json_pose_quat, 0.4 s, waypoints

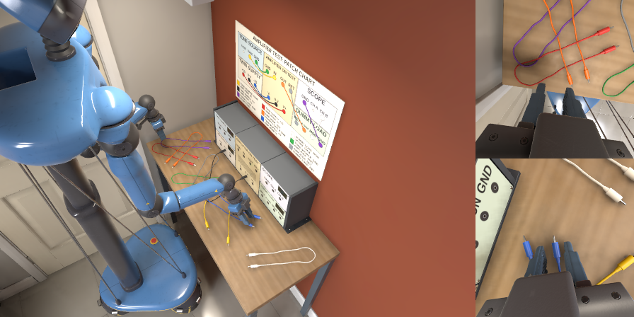R 465 -342 48, 23 -44 -87, -88 -47 0, 30. L 315 258 151, 14 0 -99, -1 -100 0, 30. Base. Camera 20 -981 1318, 35 57 -74, 85 -52 0
{"right": {"position": [0.465, -0.342, 0.048], "rotation": [0.133, 0.828, -0.498, 0.222], "gripper": 0.030}, "left": {"position": [0.315, 0.258, 0.151], "rotation": [0.001, 0.998, -0.005, 0.068], "gripper": 0.030}, "base": [0.000, 0.000, 0.000]}

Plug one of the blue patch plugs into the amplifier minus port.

{"right": {"position": [0.465, -0.342, 0.018], "rotation": [0.134, 0.831, -0.493, 0.222]}, "left": {"position": [0.316, 0.257, 0.152]}}
